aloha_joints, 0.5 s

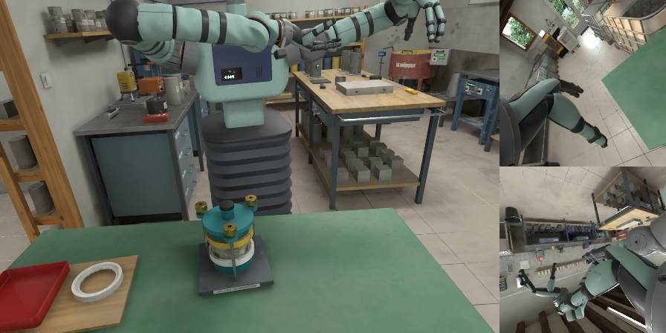R joints 101 35 -79 117 -27 -6 8, 301 209 542, 39 88 26, -72 47 -51, 81, tips 13 -10 103, 20 89 104, 5 90 105. L joints 1 104 29 115 125 -94 60, 370 394 521, 0 0 -100, -100 0 0, 81, tips 13 10 103, 20 -89 104, 5 -89 105. Torso joints 427. Base. Camera 1092 -128 574, -90 11 -42, 15 99 -7
[0.026, 1.815, 0.513, 2.001, 2.189, -1.644, 1.052, 1.00, 0.013, 0.010, 0.103, 0.020, -0.089, 0.104, 0.005, -0.089, 0.105, 1.761, 0.611, -1.385, 2.039, -0.471, -0.107, 0.142, 1.00, 0.013, -0.010, 0.103, 0.020, 0.089, 0.104, 0.005, 0.090, 0.105, 0.427, 0.000, 0.000, 0.000]

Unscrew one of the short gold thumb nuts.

[0.021, 1.804, 0.511, 2.011, 2.176, -1.642, 1.054, 1.00, 0.013, 0.010, 0.103, 0.019, -0.089, 0.104, 0.005, -0.089, 0.105, 1.473, 0.600, -1.274, 2.039, 0.339, -1.029, 1.133, 1.00, 0.013, -0.010, 0.103, 0.019, 0.089, 0.104, 0.005, 0.090, 0.105, 0.431, 0.000, 0.000, 0.000]
